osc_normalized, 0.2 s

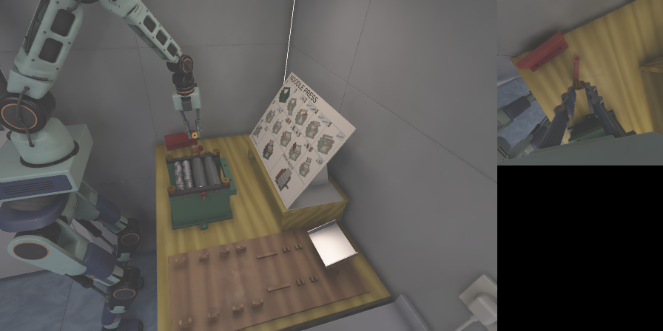R 467 167 131, 9 4 -100, 99 -15 8, 23. Base. Camera 403 -780 700, 24 75 -62, 96 -28 4

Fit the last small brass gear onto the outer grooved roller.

[-0.057, -0.075, 0.000, -0.185, -0.096, 0.439, 0.83, 0.000, 0.000, 0.000]
